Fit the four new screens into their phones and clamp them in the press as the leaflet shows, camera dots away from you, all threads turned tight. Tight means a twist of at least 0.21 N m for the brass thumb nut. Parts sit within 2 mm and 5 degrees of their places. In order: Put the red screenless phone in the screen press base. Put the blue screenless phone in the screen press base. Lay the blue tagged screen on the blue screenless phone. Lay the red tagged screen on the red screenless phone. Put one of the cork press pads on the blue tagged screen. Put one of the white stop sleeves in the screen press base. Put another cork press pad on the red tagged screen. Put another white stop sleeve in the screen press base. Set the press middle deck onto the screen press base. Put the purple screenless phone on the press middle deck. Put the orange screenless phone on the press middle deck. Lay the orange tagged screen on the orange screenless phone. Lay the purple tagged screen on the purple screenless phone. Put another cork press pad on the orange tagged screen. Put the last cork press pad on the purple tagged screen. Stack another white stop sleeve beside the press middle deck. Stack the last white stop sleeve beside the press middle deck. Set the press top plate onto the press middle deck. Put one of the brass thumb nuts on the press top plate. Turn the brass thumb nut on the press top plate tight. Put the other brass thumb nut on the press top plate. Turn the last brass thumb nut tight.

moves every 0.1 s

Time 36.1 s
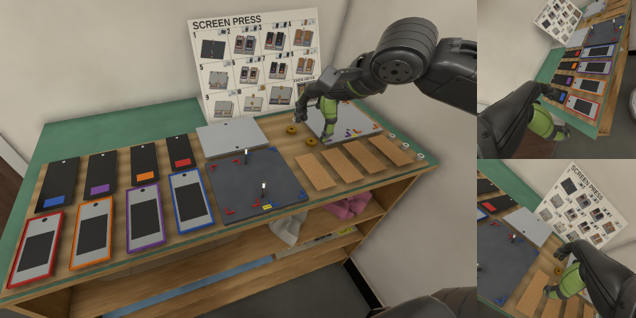C546 R543581352500600500465500594065t515508624i523587626m506588625r490540566l479539560e617549295 L395568287500600500460500409073t515496625i524408626m506408625r490460566l478461559e370548197 E481546

R529506507500532500500t499500500i500501500m500499500r500500501l501500500 L512547516501532499500t500502500i500499500m501500500r500500501
R529507506500532500500t500507500i500496500m500495500r500500499l500500499 L512547516500532499500
R530507506500532499500t500498500i500499500m500499500r500500501l500500501 L512547516500533500500t500505499m500498500
R530506507500532499500t500498500 L512547516501533500500e499479536
R529506507500531500500i500501500 L511543515501531500500e501478540
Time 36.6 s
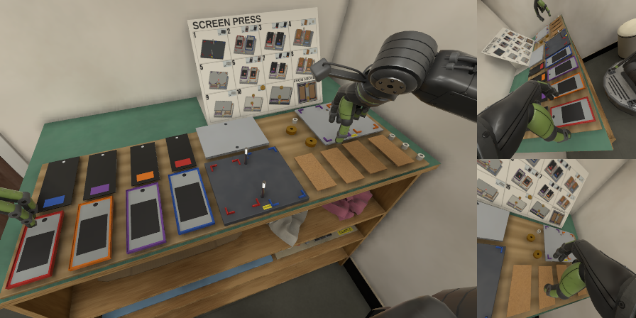C546 R559585356500600501524500597060t515510625i524584626m506585625r490540566l479539560e618551293 L401594295501600499415501448076t515499624i524407626m506408625r490460567l478461559e369542210 E481546

R529506506500532500500 L508538513501528500500e503484542
R529506506500532499500e496497506 L506529508501518500500e503491530
R529506506500532499500 L503518503501507500500e502496514
R529505505500531499500 L501508500501502500500e501497505
R528506504500531499500 L500504499
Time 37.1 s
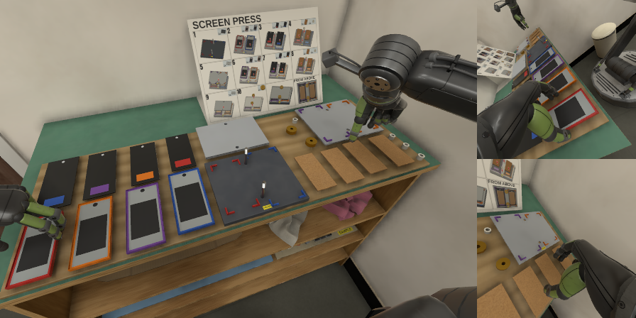C546 R575589359500600500575500567061t515509624i523585626m506585625r490540567l479539560e617550295 L403605298502600499405501468076t515499624i524407626m506408625r490460567l478461559e370536223 E481546

R526507505500532500500
R523509505500530500500
R518513503500520499500
R513519501500510499500
R507524500
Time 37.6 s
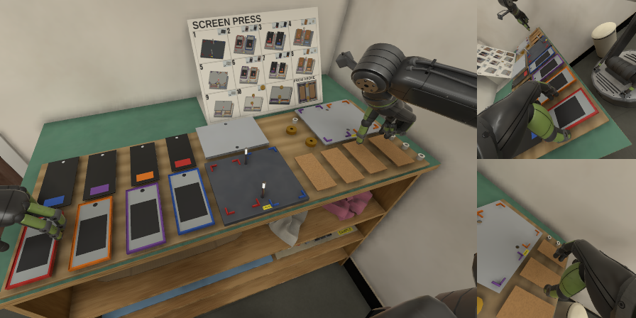C546 R584595361501600500594499534061t515509624i523585626m506585625r490540567l479539560e614551299 L403606298502600500405501468076t515499624i524407626m506408625r490460567l478461559e370536223 E481546

R502526499
R500524499
R500519499
R500510499
hold
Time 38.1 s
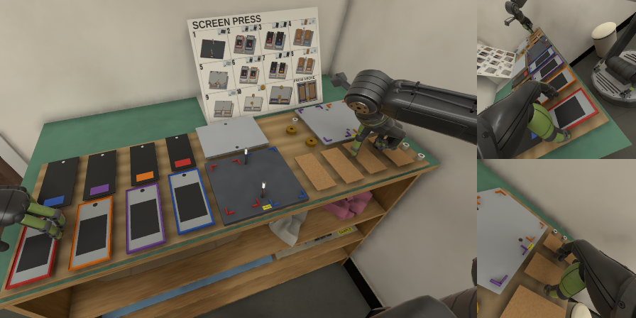C546 R585607361501600500594499534061t515509624i523585626m506585625r490540567l479539560e614554298 L403606298501600500405501468076t515499624i524407626m506408625r490460567l478461559e370536223 E481546

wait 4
R499498499 L500499498
hold
hold
hold
L500505499
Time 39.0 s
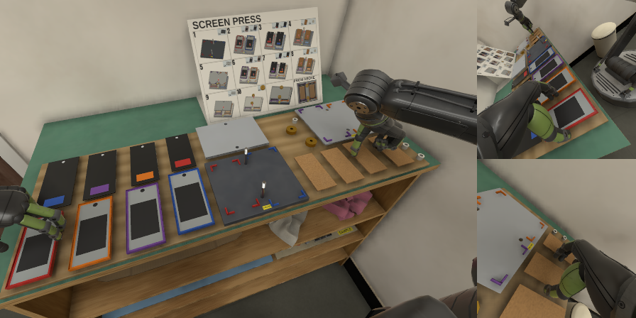C546 R584606361501600500594499534061t515509624i523585626m506585625r490540567l479539560e614554299 L403606298501600500405501468076t515499624i524407626m506408625r490460567l478461559e370536223 E481546

L500511498t500494500i500505500m500506500
L500512498i500510500m500510500
L500509499501500500500t500495500m500505500
L500505499t500495500i500504500m500504500
Li499500500m500502500r500500499
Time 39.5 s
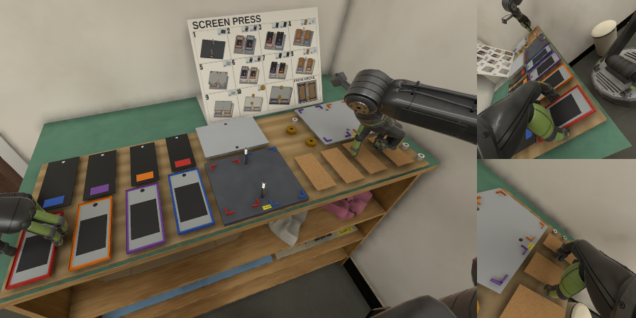C546 R584606361501600500594499534061t515509624i523585626m506585625r490540567l479539560e614554299 L403610298502600500405502468065t515495624i524415626m506414625r490460567l478461559e369538224 E481546

Lt500487500i499504500m500506499r500500497l501500498
Lt501479499i499509500m500510499
Lt501478498m500511498r500500497l501499497
Li500510499m500511498r500500497
Lr500500497l501500498
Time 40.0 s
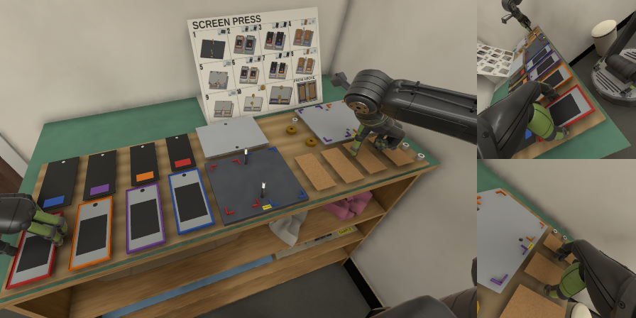C546 R584606361501600500594499534061t515509624i523585626m506585625r490540567l479539560e614554299 L403611298501600500405502468063t515493624i523415626m506415625r490460563l479460556e369538224 E481546

Lr500500497l500500498e499504499
Lr500500497l500500498
hold
Lt501478498r500499497l500499498e499505499
hold
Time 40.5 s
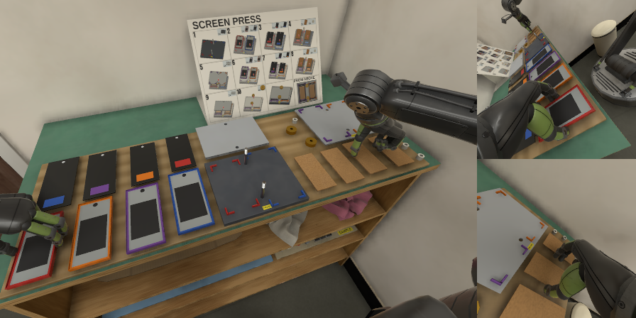C546 R584606361501600500594499534061t515509624i523585626m506585625r490540567l479539560e614554299 L403611298501600500405501468063t515493624i524415625m506415625r490460559l479460553e369540223 E481546

hold
L500492499r500499499l500499499e501494499
L500482498e502488497
L502474494e502488491
L504471489t499512501i500495501m500494502r500501509l501502508
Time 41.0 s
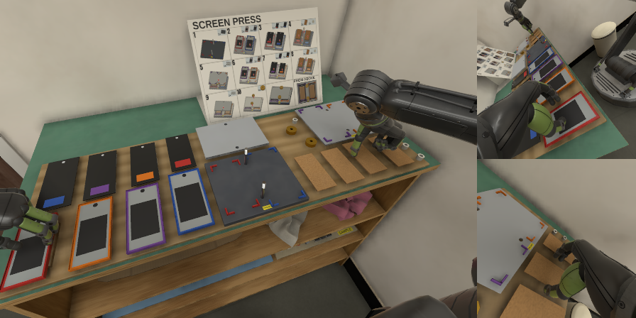C546 R584606361501600500594499534061t515509624i523585626m506585625r490540567l479539560e614554298 L404604296501600500405501468033t516473623i523424625m506425623r490459557l478458551e370537221 E481546

L506468482t499516502
L506472482
L503486489m500499500
hold
L500500500
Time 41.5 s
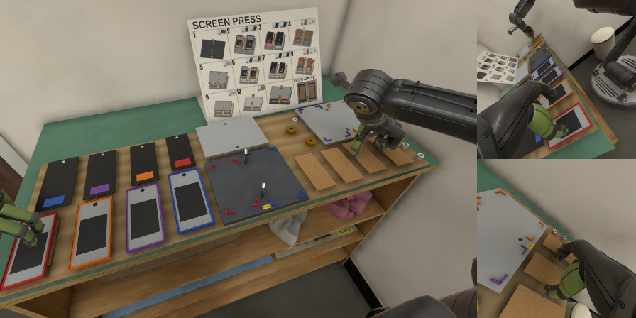C546 R584606361501600500594499534061t515509624i523585626m506585625r490540567l479539560e614554299 L405594291501600501405501468055t515488625i523418626m506418626r490460566l479461559e369536213 E481546

hold
hold
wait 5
L499499498
L497499498500499500500
L494498497501498501500
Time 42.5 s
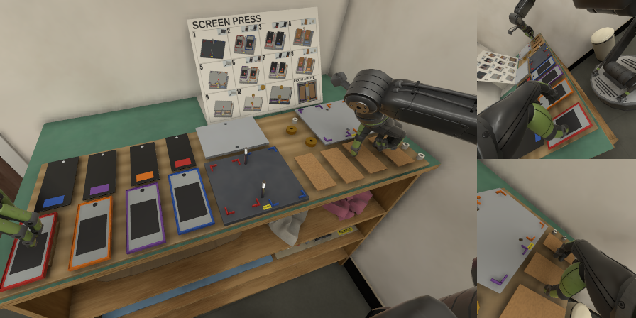C546 R584606361501600500594499534061t515509624i523585626m506585625r490540567l479539560e614554299 L405594290501600500405501468056t515488625i523418626m506418625r490460566l479461559e369536213 E481546

L492497496501498501500e501498494
L491497495500497501500e501497493
L490497495500496501500e501499492
L489497494500496501500e501500490
L487497493500496501500e501501489
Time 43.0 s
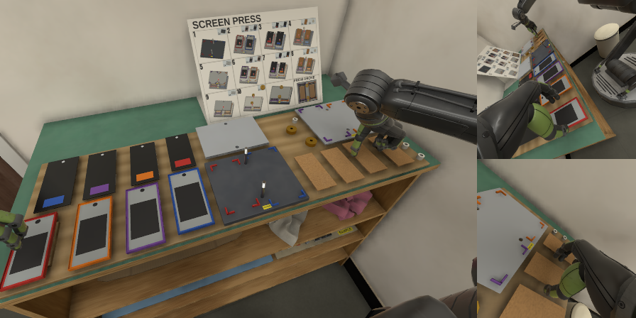C546 R584606361501600500594499534061t515509624i523585626m506585625r490540567l479539560e614554299 L401593288500600501407500463056t515489625i523418626m506418625r490460566l479461559e370536208 E481546

L486497493501496501500e501502488
L486498492501495500500e501503487
L486498491500495500500e501504487
L487498491500495500500e501506487
L488499491501495499500e501508488
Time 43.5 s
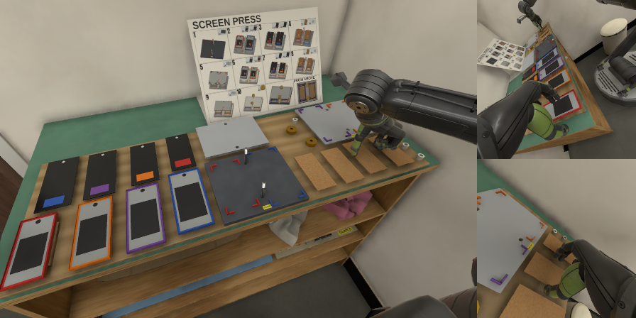C546 R584606361501600500594499534061t515509624i523585626m506585625r490540567l479539560e614554299 L393592284499600502411500454056t515489625i523418626m506418625r490460566l479461559e370539201 E481546

L489500492501495499500e501509487
L490501493501495498500e501510489
L492502493500496498500e501510489
L494502494500497497500e500514493
L496503496501497497500e500514494
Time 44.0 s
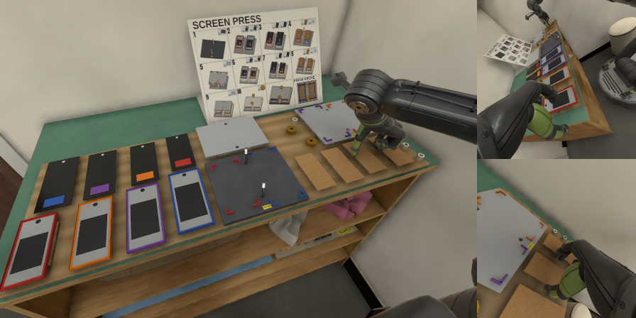C546 R584606361501600500594499534061t515509624i523585626m506585625r490540567l479539560e614554299 L388593281503600504415505447056t515489625i523418626m506418625r490460566l479461559e371545195 E481546

L497504498501498497500e500513495
L500504499501499497500e499515498
L502505500500500497500e499516500
L504504503500501497500
L506504505500501497500
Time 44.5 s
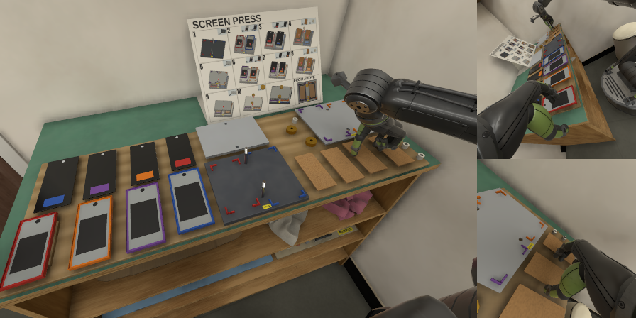C546 R584606361501600500594499534061t515509624i523585626m506585625r490540567l479539560e614554299 L388595281509599505417510446056t515489625i523418626m506418625r490460566l479461559e370553195 E481546

L507503507501502498500
L508502508501503498500e498512509
L509501509500503499500e497501510
L509500509500504499500e497498511
L510500509500505500500e497503512
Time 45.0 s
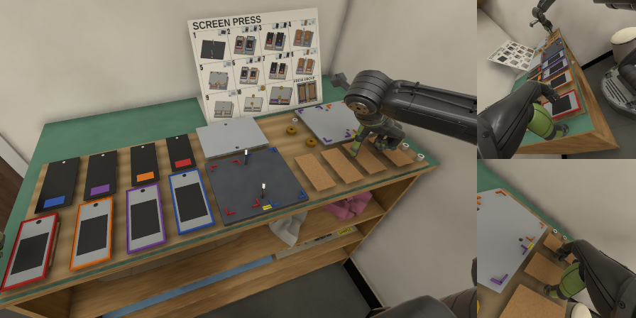C546 R584607361501600500594499534061t515509624i523585626m506585625r490540567l479539560e614554299 L393598285513599505414513451056t515489625i523418626m506418625r490460566l479461559e369560200 E481546

L509499509500504501500e497501514
L509498509500504501500e498503514
L509496509500505501500e498501514
L509497509499505502500e498499515
L507496508499504503500e498496514
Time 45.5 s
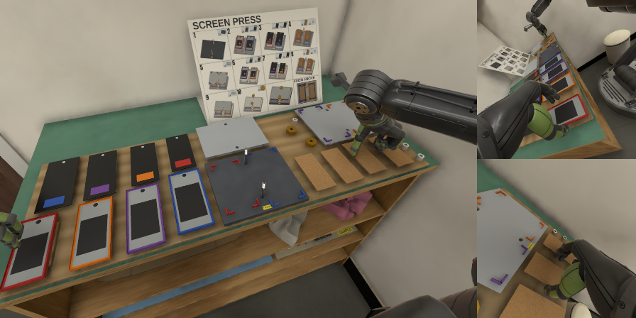C546 R584606361501600500594499534061t515509624i523585626m506585625r490540567l479539560e614554299 L397597290510599503410511458056t515489625i523418626m506418625r490460566l479461559e368561208 E481546

L506496507499504503500e498494513
L505495506500503503500e499495511
L504495505500503503500e499495509
L504496504499503503500e499494509
L503497504499502503500
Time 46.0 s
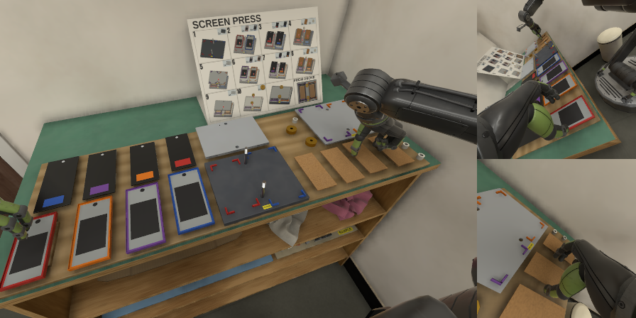C546 R584606361501600500594499534061t515509624i523585626m506585625r490540567l479539560e614554299 L400594293505600501407505464056t515489625i523418626m506418625r490460566l479461559e367557214 E481546

L502497503500502502500
L501497502500502502500
L501497501e499494504
L501497501500501501500
L501498500500500501500
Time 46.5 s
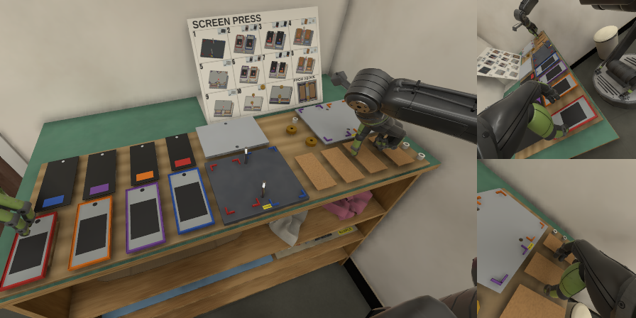C546 R584606361501600500594499534061t515509624i523585626m506585625r490540567l479539560e614554299 L400593295502600501406502467056t515489625i523418626m506418625r490460566l479461559e367555217 E481546

hold
L500499499
hold
hold
L500506501t500507500i500493500m500493500
L501514502500501500500t500510500i500490500m500490500
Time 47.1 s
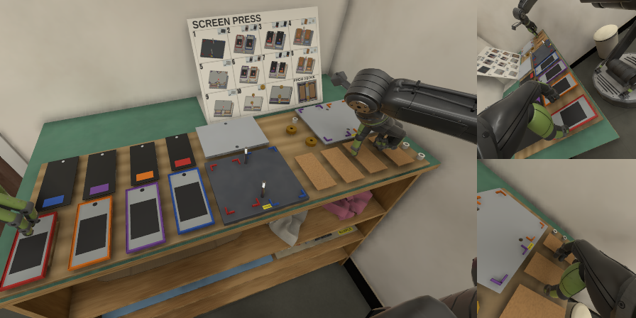C546 R584606361501600500594499534061t515509624i523585626m506585625r490540567l479539560e614554299 L400595295501600500406501466063t515492625i523413626m506414626r490460566l479461559e367555217 E481546

L502521504
L501523504
L501518503
L501512501
L500506500
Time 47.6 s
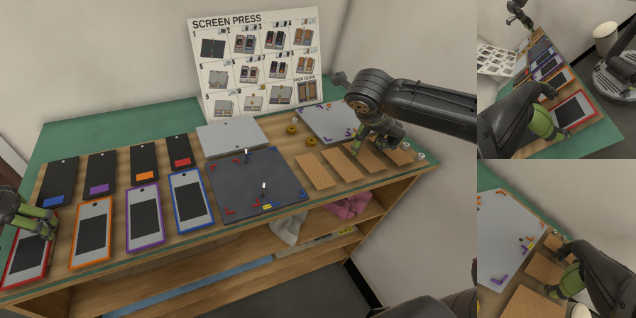C546 R584606361501600500594499534061t515509624i523585626m506585625r490540567l479539560e614554299 L401605297501600500406501467075t515499625i523408626m506408625r490460566l479461559e368558219 E481546

L500502500
hold
hold
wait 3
L500506499
L500512499t500495500i500504500m500505500
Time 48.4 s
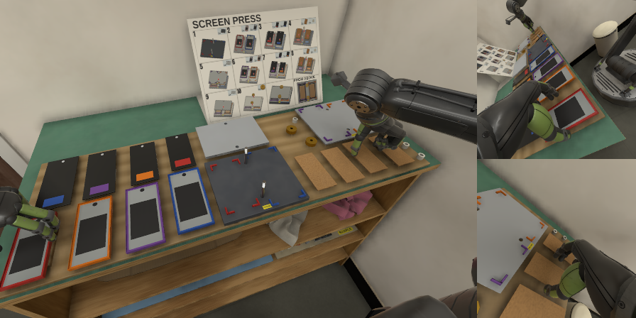C546 R584606361501600500594499534061t515509624i523585626m506585625r490540567l479539560e614554299 L401606297501600500406501467075t515499625i523408626m506408625r490460566l479461559e368559219 E481546

L500513499t500490500i500510500
L500509499t500496500m500505500
L501505499t500502500i500503500m500505500
Lt500498500i500499500m500501500
L501500500t501487500i500503500m500503500r500500498l500500499
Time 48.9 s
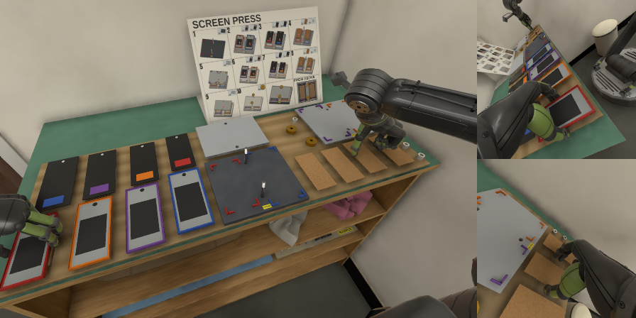C546 R584606361501600500594499534061t515509624i523585626m506585625r490540567l479539560e614554299 L401610297501600500406501467066t515496625i524414626m506414626r490460566l479461559e368560219 E481546

Lt501479499i500507500m500506499r500500497l500500497
Lt501478498i499509499m500509498
Li499511499m500510498r500500497l501500497
Lm500511498r500500497
Lr500500497l500499498
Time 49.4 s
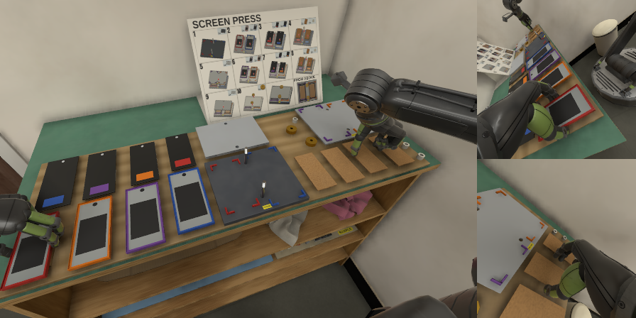C546 R584606361501600500594499534061t515509624i523585626m506585625r490540567l479539560e614554299 L402610297501600500406501467063t515492625i524414625m507414625r491460561l479460555e368560219 E481546

L500498499r500500497l500500498
L501489500
L504479501t501479498r500499498l500499498
L516478505
L529482510
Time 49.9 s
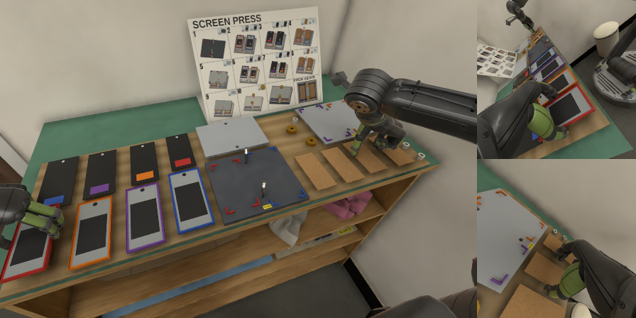C546 R584606361501600500594499534061t515509624i523585626m506585625r490540567l479539560e615554299 L405604298501600500406501467063t515492625i524414625m507414625r491459558l479459552e368559220 E481546

L541488516r499499499l500499499e502497524
L549494519501501500500e504498531
L552498519e506499534
L553499519r500499499l500500499
L552499519500500499500
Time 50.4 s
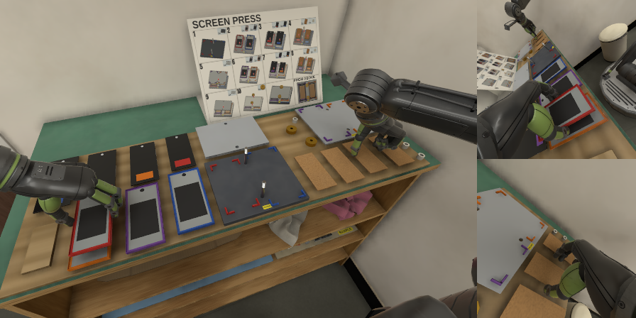C546 R584606361501600500594499534061t515509624i523585626m506585625r490540567l479539560e614554298 L433602309501600500405501468063t515492625i524414625m507414625r490458556l478458551e370558237 E481546

L552498519
L552498519
L552498519e522497543
L552498519e525495542
L551499518e528497540
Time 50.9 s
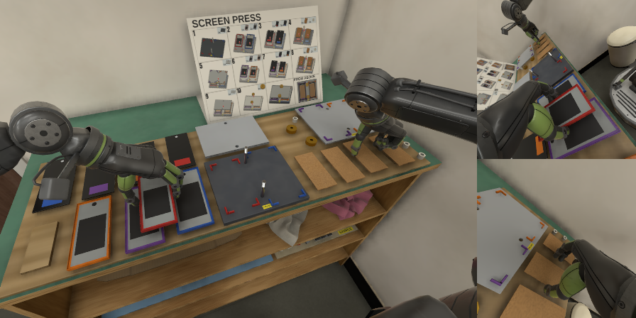C546 R584606361501600500594499534061t515509624i523585626m506585625r490540567l479539560e614554298 L458601319501600500405501468063t515492625i524414625m507414625r490458556l478458551e381557260 E481546

L551499518501501499500e532499539
L551499519e533498536
L551499519e537496535
L550499518
L546497517501500500500
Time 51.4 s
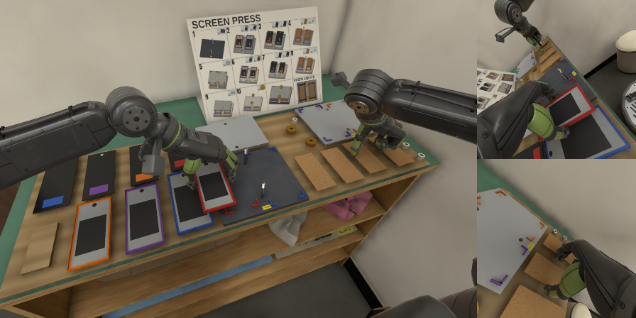C546 R584606361501600500594499534061t515509624i523585626m506585625r490540567l479539560e614554298 L488602330501600500405501469063t515492625i524414625m507414625r490458556l478458551e400557280 E481546

L539499514
L524504509
L510509504
L502507501
L501503499
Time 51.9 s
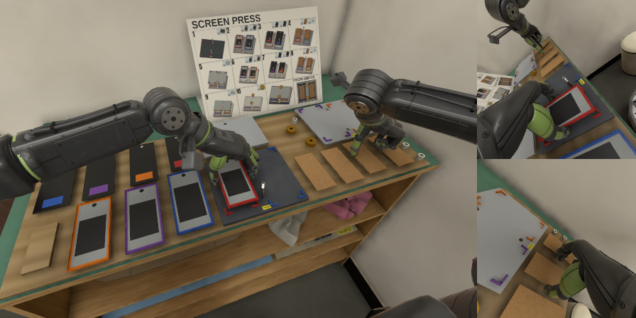C546 R584606361501600500594499534061t515509624i523585626m506585625r490540567l479539560e614554298 L498605334501600500405501469063t515492625i524414625m507414625r490458556l478458551e411558286 E481546

L500500499
hold
hold
hold
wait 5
L498502499
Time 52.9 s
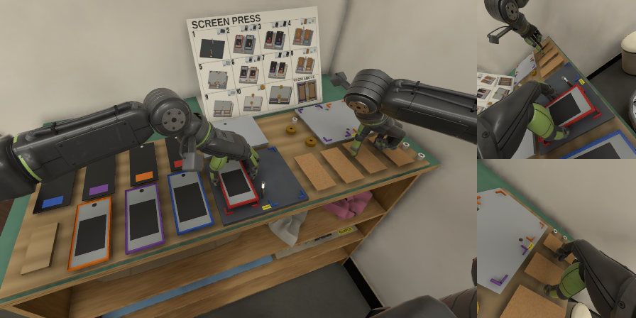C546 R584606361501600500594499534061t515509624i523585626m506585625r490540567l479539560e614554298 L498605334501600500405501469063t515492625i524414625m507414625r490458556l478458551e411559286 E481546

L497506499500499501500
L497507499
L498505499t501484499i500508500m499508499
L499503499t500495500i500503500m500503500
Lt500501500i500499500m500499500
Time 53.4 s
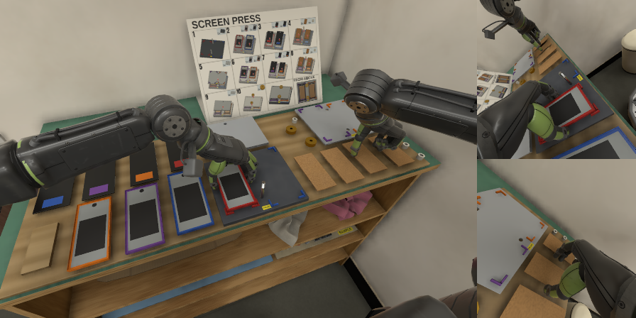C546 R584606361501600500594499534061t515509624i523585626m506585625r490540567l479539560e614554298 L497609334500600500405501468064t515493625i524414625m506414625r490458556l478458551e411560286 E481546

Lt500503500i500497500m500497500
Lt500504500i500495500m500495500
Lt500505500i500495500m500495500r500500503l500502504
Lt500503500i500497500m500497500r500501504l500501503
Lr500500505l501502506
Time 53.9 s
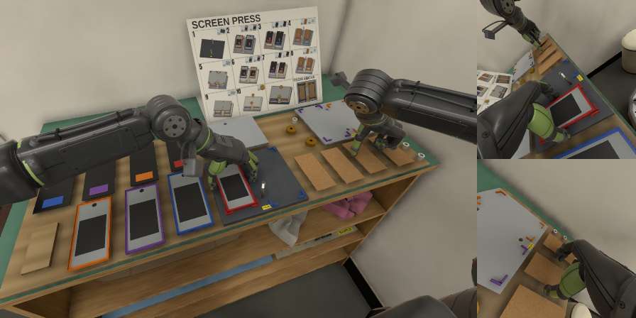C546 R584606361501600500594499534061t515509624i523585626m506585625r490540567l479539560e614554298 L497608334500600500405501468075t515499625i524408625m506408625r490458560l478460554e411560286 E481546

Lr500500504l501501504
Lr500500503l500500503
Lr500500502l500500502
Lr500500502
hold
Lr500501501l501500501
Lr500501501
hold
Lr500501501
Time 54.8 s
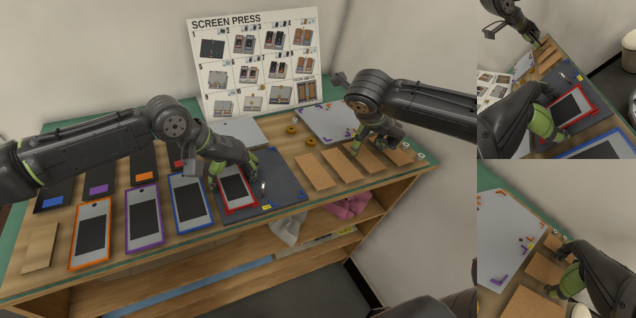C546 R584606361501600500594499534061t515509624i523585626m506585625r490540567l479539560e614554298 L497608334500600500405501468075t515499625i524408625m506408625r490459565l479461559e411560286 E481546

L499497499
L499490498
L496482497t500503500i500496500m500496500e497489499
L484480493e486488493
L471483489e475492486
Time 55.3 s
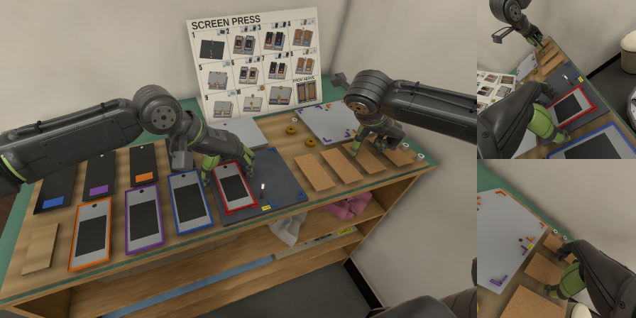C546 R584607361501600500594499534061t515509624i523585626m506585625r490540567l479539560e614554298 L492602333500600501405500468082t515501625i524405625m506405625r490460566l479461559e408557285 E481546

L460490485499500499500t500501500e468498480
L456496483e465502475
L459502484e470504476
L468506487
L482509493
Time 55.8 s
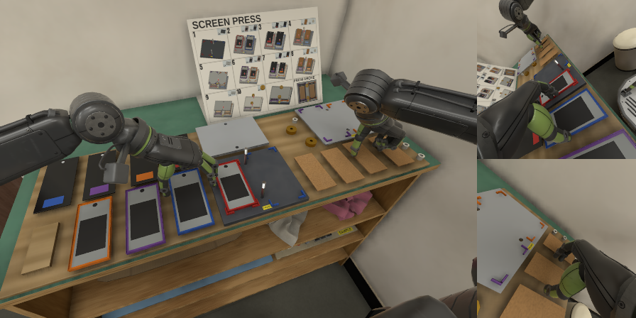C546 R584606361501600500594499534061t515509624i523585626m506585625r490540567l479539560e614554298 L473602326501600500405501468083t515502624i524404625m506404625r490460566l479461559e392558273 E481546

L493511497
L498508499
L499503499
hold
hold
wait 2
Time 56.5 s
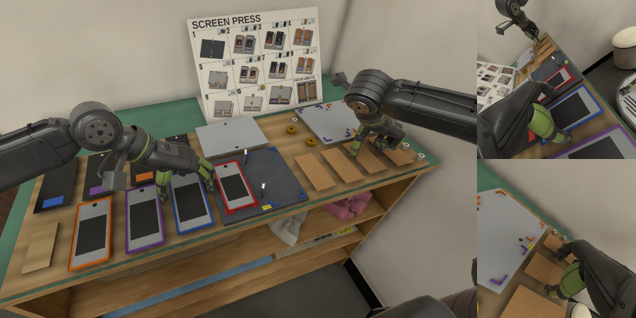C546 R584606361501600500594499534061t515509624i523585626m506585625r490540567l479539560e614554298 L472605325501600500405501468083t515502624i524404625m506404625r490460566l479461559e390560272 E481546

hold
L499505499501501500500
L499510499
L499512499
L499509499t500496500i500505500m500505500
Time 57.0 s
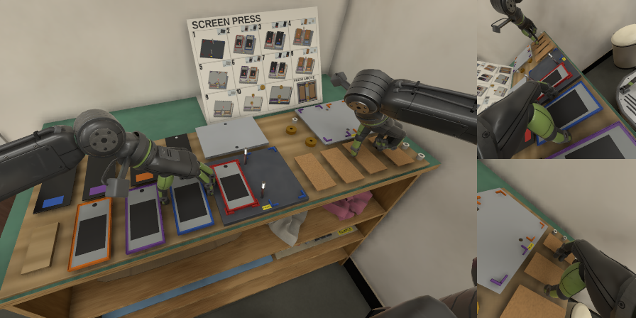C546 R584606361501600500594499534061t515509624i523585626m506585625r490540567l479539560e614554298 L472610325501600500405501469082t515502624i524405625m506404625r490460566l479461559e390562271 E481546

L500506499
Lt500496500i500505500m500505500
L500500499t500496500i500505500m500505500
Li500502500m500502500
Lt501488501i499505501m500505500r500500498l500500498
Lt501479500i499508500m500508499r500500497
Lt501478500i499509500m500509499r500500497l501500497
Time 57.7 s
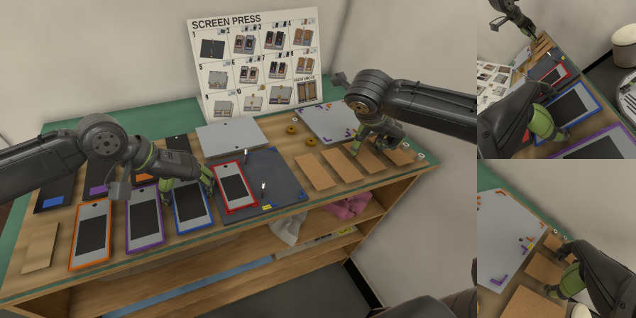C546 R584606361501600500594499534061t515509624i523585626m506585625r490540567l479539560e614554298 L472611325501600500405501469072t515497625i524410626m506410625r490460564l479461558e391563271 E481546

Li499511500m500511499r500500497
L500498499t501479499r500500497l501500498
L500490499r500500497l500500498
L500479499i500510500r500500497l500500498
L500468499
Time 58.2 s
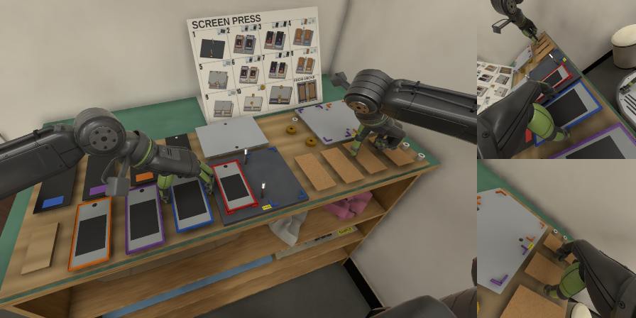C546 R584606361501600500594499534061t515509624i523585626m506585625r490540567l479539560e614554298 L472607325501600500405501469072t515497625i524410625m507410625r490460560l479461554e391561271 E481546

Re500501500 L501462499t500479499r500499497l500499498e502479503
L507463502e506478508
L516469505
L531481510r499499499l500499499
L543492514
